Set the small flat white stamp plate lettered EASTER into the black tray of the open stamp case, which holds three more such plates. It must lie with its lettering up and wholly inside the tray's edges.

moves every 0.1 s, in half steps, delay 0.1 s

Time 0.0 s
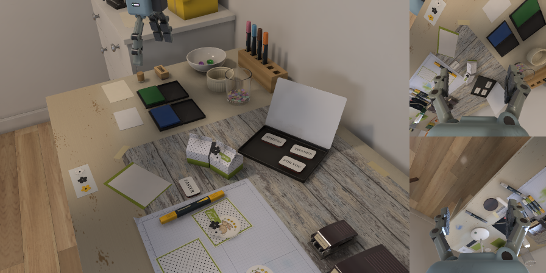C538 R465607257499600500536500593104e391546286 L466595449499600499536501593104e399543492

hold
R500498500
Re500508500 L500506500e500508500
Re499518501 L499514499e500514500
Re499526501 L499520499e500520503
R500496500e500528500 L500526500e501524501
Re500532500 L499532501e500530500
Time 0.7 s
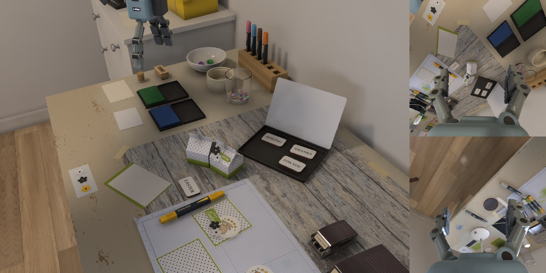C538 R465607257499600500536500593104e391549286 L466598449499600499536501593104e399546492

Re501534499 L499536501e501534501
Re503536500 L500538500e501536501
Re504538499 L500538500e501538501
Re504536499 L500538500e501536501
R497500500e504534499 L499538499e501536501
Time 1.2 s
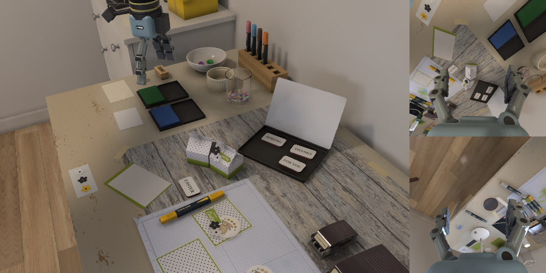C538 R465607257500600500536500593104e392559286 L466608449499600499536501593104e399555492

Re506532497 L497536500e500534503
Re506528497 L499534501e500530503
R500500500e506522497 L500528500e501526501
Re504518499 L500522500e501522501
L500516500e501516501
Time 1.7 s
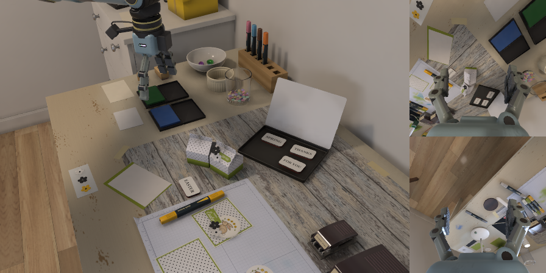C538 R465607257499600500536500593104e393567285 L466618449499600500536501593104e399564492

L500510500
R500500500
hold
hold
hold
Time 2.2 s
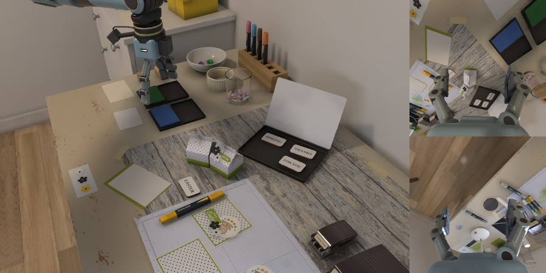C538 R465607257499600500536500593104e393569285 L466620449499600499536501593104e400566492

L508506477500510500460
L517514450500522500460
L527518426500530497460
L531520416500534494461
L532522415498534490500
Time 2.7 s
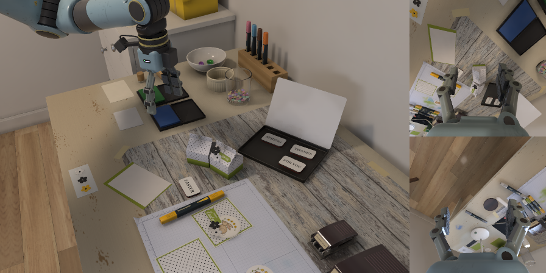C538 R465607257499600500536500593104e393569285 L471624438500600499551501586070e402581479

L532522417497534486500
L532522417498534487500
L532522415500536492500
L530532420504536499500
L524546434507534504500
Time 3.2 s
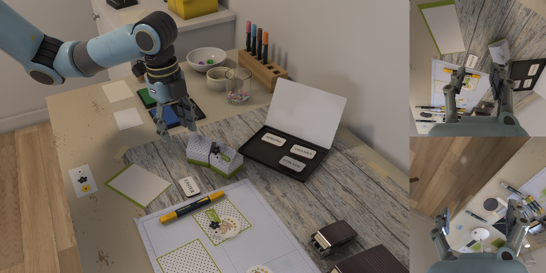C538 R465607257499600500536500593104e393569285 L479630416507600496576497565052e405597451

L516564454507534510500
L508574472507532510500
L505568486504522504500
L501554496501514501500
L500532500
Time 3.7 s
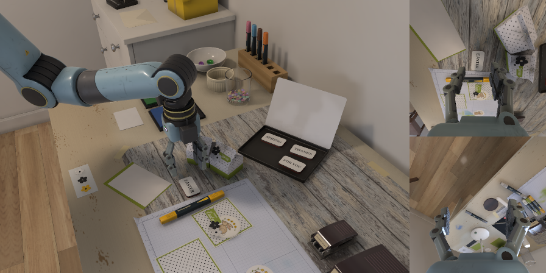C538 R465607257499600500536500593104e393569285 L483647406499600500590501543052e408600431

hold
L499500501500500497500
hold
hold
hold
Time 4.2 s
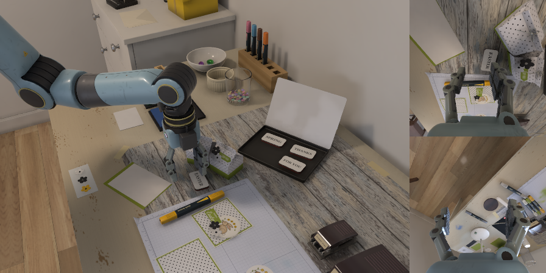C538 R465607257499600500536500593104e393569285 L482650406500600500591500541052e407601431

hold
L517506503500506500492
L533512506500514500500
L534518505500516500500
L524518504500512500500
L511510503500506500500
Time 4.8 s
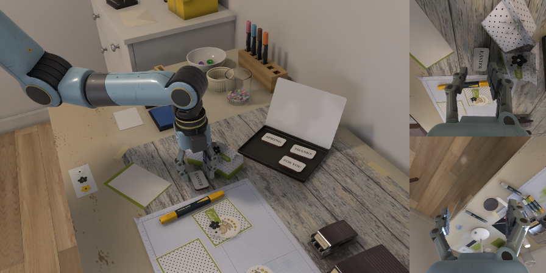C538 R465607257499600500536500593104e393569285 L488653407500600500595500533044e411598430

hold
L500500500
hold
L500502500
L499514501500502500500
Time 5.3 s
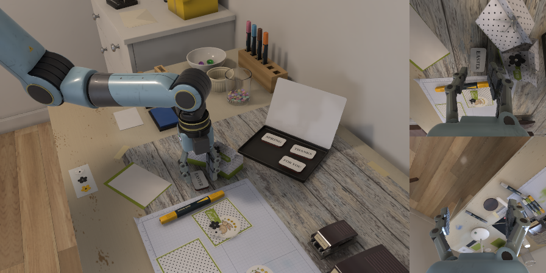C538 R465607257499600500536500593104e393569285 L489654408500600500595500531044e413598429

L499528501
L500530500
L500522500
hold
L499502501
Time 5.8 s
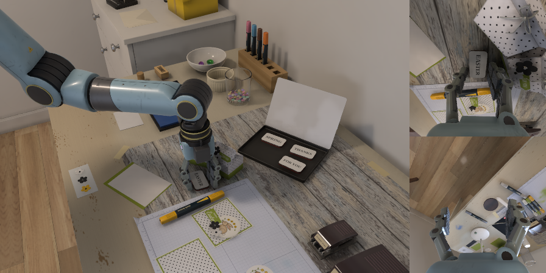C538 R465607257499600500536500593104e393569285 L489660408499600500595501530044e413598428

L499500501501500499484
hold
hold
hold
hold
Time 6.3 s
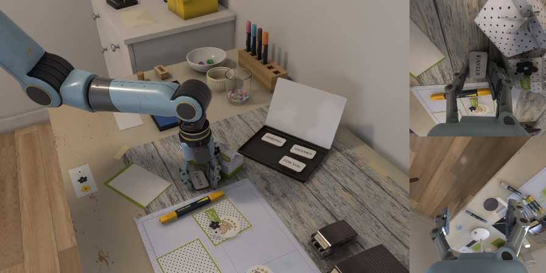C538 R465607257499600500536500593104e393569285 L489660408500600501595500530044e412598428

L500500500
hold
hold
L500498500499500499490
L500482500499500499490
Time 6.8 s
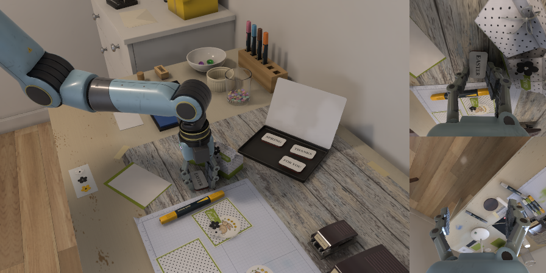C538 R465607257499600500536500593104e393569285 L489660408500600500595500530034e412598428

L500464500500500500490
L499458501
L499464501
L500478500
hold
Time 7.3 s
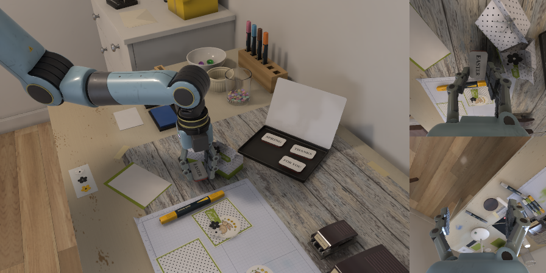C538 R465607257499600500536500593104e393569285 L489652408500600500595500530033e412598430

hold
hold
L497472500
L499446501500498500500
L503434503500494500500
L510432507500490500500
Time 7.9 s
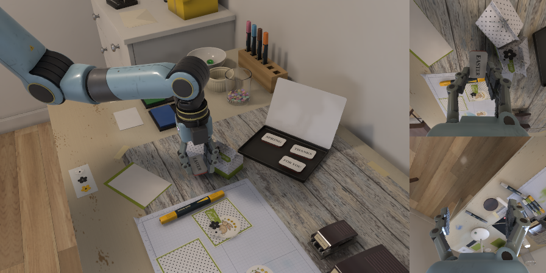C538 R465607257499600500536500593104e393569285 L489646408500600500595500531033e413597431

L530428521500480500500
L552428536499472501500
L569434547499468501500
L580442552500466500500
L583446555501466499500
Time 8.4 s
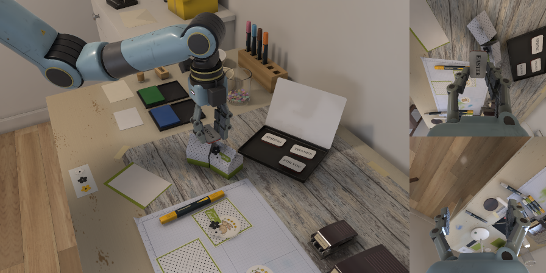C538 R465607257499600500536500593104e393569285 L500628415500600500587501549033e425589434

L583446555501466499500
L585446556500466497500
L582448556501466496500
L567458545503476497500
L550468534501486499500
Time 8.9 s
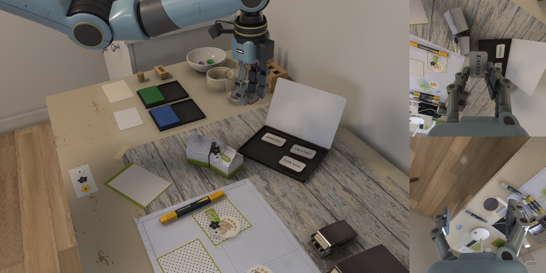C538 R465607257499600500536500593104e393569285 L520615428499600499570501572033e443566434

L527482518
hold
hold
hold
hold
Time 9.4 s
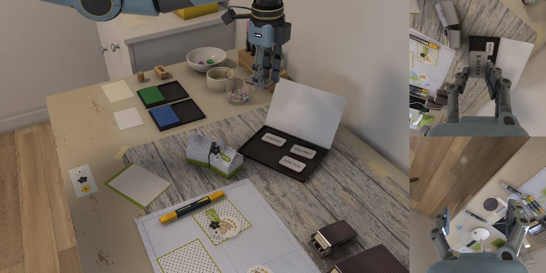C538 R465607257499600500536500593104e393569285 L528610434500600500562500578033e449553432

hold
R499502501 L500502500
R499512501e500516500 L500512500e500518500
R500526500e501530499 L499524499e499538501
R499540499e501544499 L497540500e499550501
R500546500e500546500 L500548500e500550500
